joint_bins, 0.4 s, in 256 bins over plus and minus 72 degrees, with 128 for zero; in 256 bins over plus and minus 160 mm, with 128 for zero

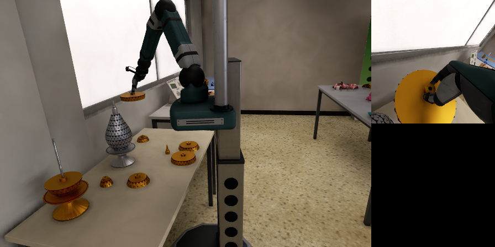R joints 47 23 116 -2 33, 475 -401 421, 37 8 -93, 30 -95 3, 13, tips 15 27 124, 15 65 125, 6 45 63. Torso joints 783. Base. Camera -9 1052 677, 10 -94 -31, -99 -8 -6

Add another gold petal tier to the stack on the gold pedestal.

114 113 130 140 128 0 128 128 128 128 128 128 128 128 128 128 128 128 128
